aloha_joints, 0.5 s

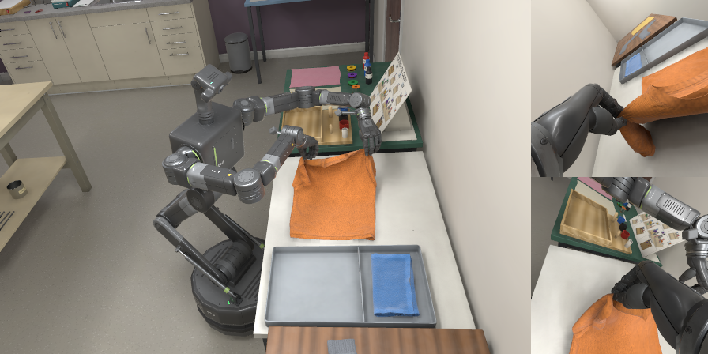R joints 99 2 -85 95 92 -54 6, 349 209 176, -6 7 -100, 3 100 7, 0, tips 14 43 125, 22 51 126, 2 52 126, -13 47 122, -28 49 109. L joints 77 63 -59 80 113 -59 -43, 584 327 178, 19 -23 -95, -61 73 -30, 0, tips 15 -39 125, 22 -51 126, 5 -49 126, -13 -47 121, -27 -49 110. Torso joints 226. Base. Camera 1165 -1134 1305, -49 62 -61, 84 53 -13
[1.336, 1.098, -1.025, 1.401, 1.970, -1.021, -0.744, 0.00, 0.015, -0.039, 0.125, 0.022, -0.051, 0.126, 0.005, -0.049, 0.126, -0.013, -0.047, 0.121, -0.027, -0.049, 0.110, 1.719, 0.032, -1.486, 1.657, 1.606, -0.935, 0.110, 0.00, 0.014, 0.043, 0.125, 0.022, 0.051, 0.126, 0.002, 0.052, 0.126, -0.013, 0.047, 0.122, -0.028, 0.049, 0.109, 0.226, 0.000, 0.000, 0.000]

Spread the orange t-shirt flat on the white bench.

[1.224, 1.148, -1.010, 1.358, 2.036, -1.030, -0.908, 0.00, 0.019, -0.074, 0.105, 0.019, -0.030, 0.116, 0.005, -0.036, 0.120, -0.013, -0.046, 0.121, -0.027, -0.049, 0.110, 1.647, -0.083, -1.568, 1.590, 1.492, -0.865, 0.193, 0.00, 0.020, 0.079, 0.105, 0.018, 0.029, 0.115, 0.005, 0.040, 0.119, -0.013, 0.047, 0.122, -0.028, 0.049, 0.109, 0.226, 0.000, 0.000, 0.000]
